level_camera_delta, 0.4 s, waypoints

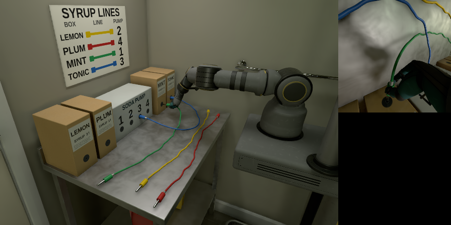R 11 479 1099, -48 61 63, -28 58 -77, 3, tips 14 28 104, 13 50 106, 5 38 53. Base. Camera 539, 0 43 90, 100 0 0

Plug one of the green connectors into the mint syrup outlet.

R490506510500499500497t500518493i503481492m500499502 B500501500
